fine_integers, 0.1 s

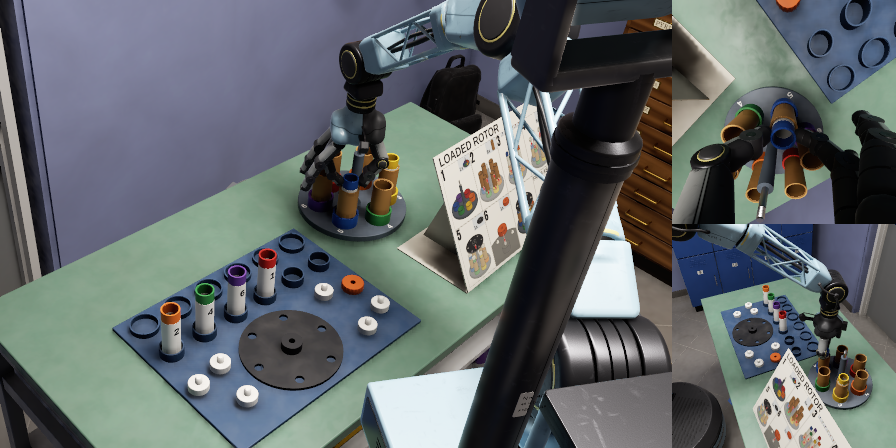R 879 38 1004, 0 -1 -100, 20 98 -1, 27, tips 0 -27 176, 30 97 176, 0 23 178, -30 97 176. Camera -465 525 2007, 74 -26 -62, -25 -96 10
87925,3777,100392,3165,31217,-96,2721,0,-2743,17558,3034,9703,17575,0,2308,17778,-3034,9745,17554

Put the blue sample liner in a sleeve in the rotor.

87886,3789,99931,3154,31205,-92,1222,0,-1381,17164,3034,9664,17594,0,134,17004,-3034,9706,17573
